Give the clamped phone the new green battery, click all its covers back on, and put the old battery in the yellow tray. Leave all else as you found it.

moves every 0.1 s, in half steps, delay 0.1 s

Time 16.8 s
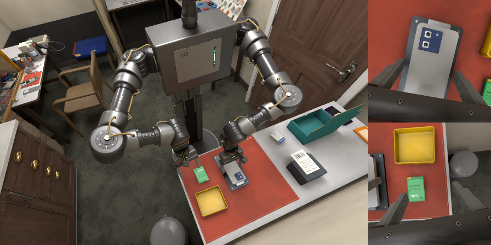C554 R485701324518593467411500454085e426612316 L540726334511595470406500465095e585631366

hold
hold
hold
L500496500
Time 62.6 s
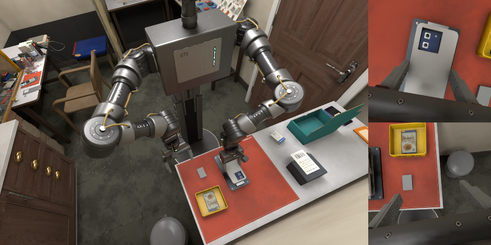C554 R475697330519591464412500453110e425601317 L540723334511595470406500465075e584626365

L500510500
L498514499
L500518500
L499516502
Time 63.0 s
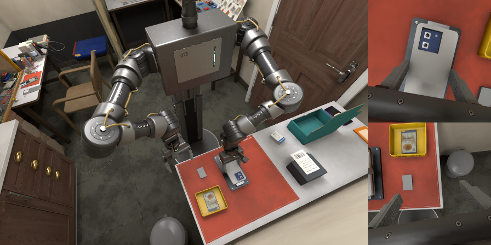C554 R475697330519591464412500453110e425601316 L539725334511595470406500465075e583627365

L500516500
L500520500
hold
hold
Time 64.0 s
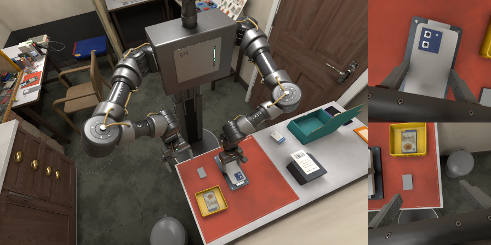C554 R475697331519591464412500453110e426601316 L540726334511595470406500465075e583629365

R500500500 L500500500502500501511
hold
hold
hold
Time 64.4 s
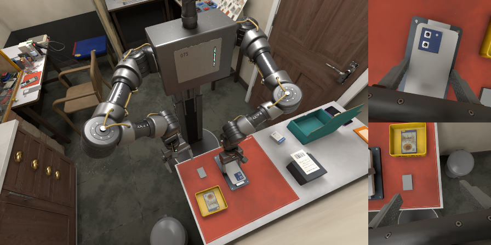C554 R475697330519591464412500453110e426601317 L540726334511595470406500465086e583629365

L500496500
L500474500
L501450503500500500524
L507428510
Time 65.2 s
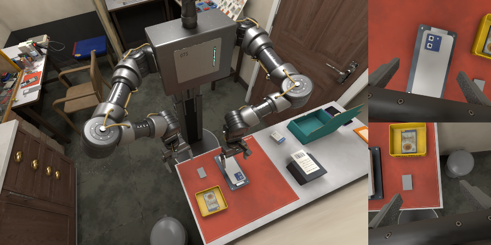C554 R475697330519591464412500453110e426601316 L543711337511594469406500466110e589617365

L578466581496508498500e573458528
L579468584495510498500
L578466581495510498500
L578468581495508498500
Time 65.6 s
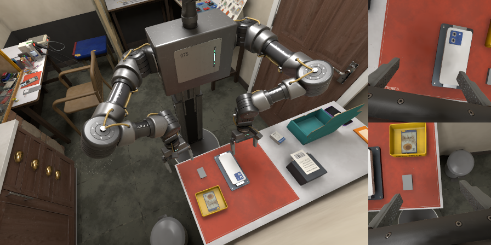C554 R475697330519591464412500453110e426601317 L557704352510593465404500471110e602608370

L575468578495508498500e563464541
L563474566496506498500e547460532
L546480549496506498500e532466526
L523490526
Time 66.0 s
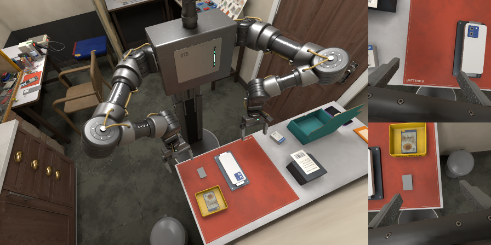C554 R475697330519591464412500453110e425601316 L571698366509592461403500477110e614602377

L508496510
hold
hold
hold
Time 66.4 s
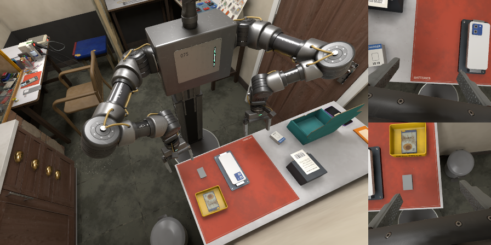C554 R475697330519591464412500453110e426601317 L574697370509591460402500478110e616600379

hold
hold
hold
hold
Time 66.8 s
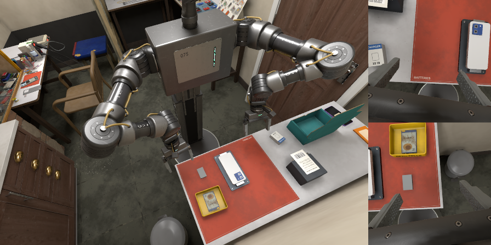C554 R475697330519591464412500453110e426601317 L574697370509591460402500478110e616600379

hold
L500500500
hold
hold
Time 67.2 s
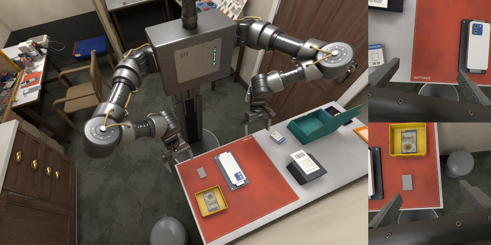C554 R475697330519591464412500453110e426601317 L574697370509591460402500478110e616600379

done
